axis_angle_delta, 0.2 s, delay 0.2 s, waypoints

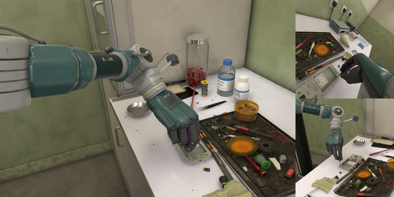R 613 -338 58, 12 -9 -99, 36 -92 13, 0, tips 16 41 124, 24 55 126, 6 54 125, -10 41 61, -22 40 55. Camera 398 -757 447, 26 83 -49, 94 -33 -8

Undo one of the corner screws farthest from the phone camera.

position: 0.0 0.1 -0.3; rotation: 0.35 -0.86 -0.37 0.1; thumb: 0.0 0.3 -0.1; index: -0.1 -0.5 -0.2; middle: 0.0 0.0 0.0; ring: 0.0 0.0 -0.1; little: 0.0 0.0 0.0
